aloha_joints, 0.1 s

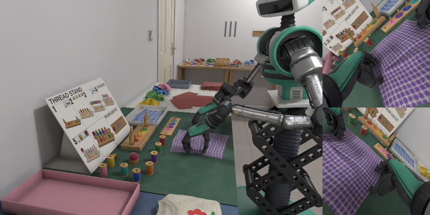R joints 35 6 -71 103 -3 -88 65, 382 124 26, 0 4 -100, 99 14 0, 52, tips 15 13 125, 21 80 125, 4 81 126, -12 81 122, -27 83 109. L joints -20 42 11 121 41 -57 6, 398 331 15, -1 -3 -100, -99 14 0, 46, tips 15 -17 124, 21 -78 125, 4 -78 125, -12 -78 122, -28 -79 109. Torso joints 254. Base. Camera 331 1307 496, 21 -93 -30, -97 -22 1
[-0.348, 0.731, 0.193, 2.112, 0.712, -0.995, 0.101, 0.48, 0.015, -0.017, 0.124, 0.021, -0.078, 0.125, 0.004, -0.078, 0.125, -0.012, -0.078, 0.122, -0.028, -0.079, 0.109, 0.612, 0.109, -1.236, 1.793, -0.060, -1.530, 1.140, 0.55, 0.015, 0.013, 0.125, 0.021, 0.080, 0.125, 0.004, 0.081, 0.126, -0.012, 0.081, 0.122, -0.027, 0.083, 0.109, 0.254, 0.000, 0.000, 0.000]

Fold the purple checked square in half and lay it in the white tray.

[-0.358, 0.731, 0.196, 2.112, 0.717, -0.997, 0.099, 0.49, 0.015, -0.016, 0.125, 0.021, -0.077, 0.125, 0.004, -0.078, 0.126, -0.012, -0.078, 0.122, -0.028, -0.079, 0.109, 0.612, 0.108, -1.236, 1.792, -0.060, -1.531, 1.139, 0.55, 0.015, 0.013, 0.125, 0.021, 0.080, 0.125, 0.004, 0.081, 0.126, -0.012, 0.081, 0.122, -0.027, 0.083, 0.109, 0.254, 0.000, 0.000, 0.000]
